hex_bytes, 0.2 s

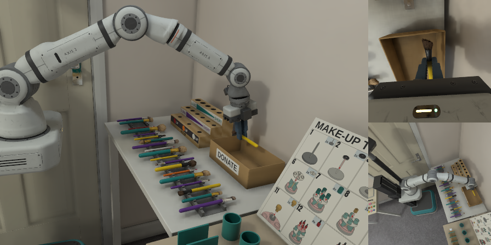R 224 424 1037, 18 98 8, 89 -19 41, 10. Camera 522, 2 35 94, 100 -4 0

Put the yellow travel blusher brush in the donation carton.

7F7802838800800800FFE
